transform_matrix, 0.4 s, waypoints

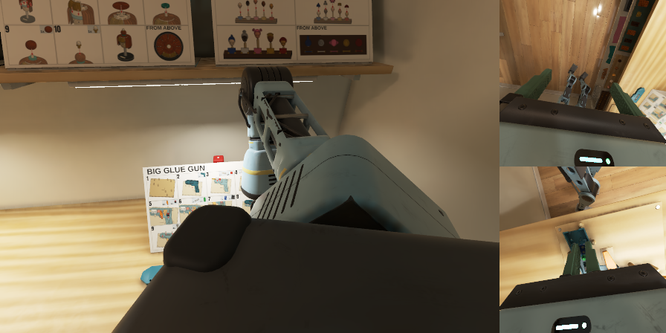R 118 -374 61, -16 32 -93, 89 46 0, 11. L 456 252 429, 0 -1 -100, 41 -91 1, 110. Base. Head -70 34. Camera 72 -83 660, 28 -78 -55, -94 -34 0
right matrix: -0.425 0.890 -0.164 0.118 0.832 0.455 0.316 -0.374 0.356 -0.002 -0.935 0.061; gripper: 0.011
left matrix: 0.912 0.410 0.002 0.456 0.410 -0.912 -0.006 0.252 -0.001 0.006 -1.000 0.429; gripper: 0.110
base: 0.000 0.000 0.000
head: -1.226 0.585

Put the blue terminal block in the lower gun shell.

right matrix: -0.419 0.894 -0.158 0.115 0.839 0.448 0.310 -0.371 0.348 -0.003 -0.938 0.052; gripper: 0.008
left matrix: 0.912 0.410 0.001 0.456 0.410 -0.912 -0.006 0.252 -0.001 0.006 -1.000 0.429
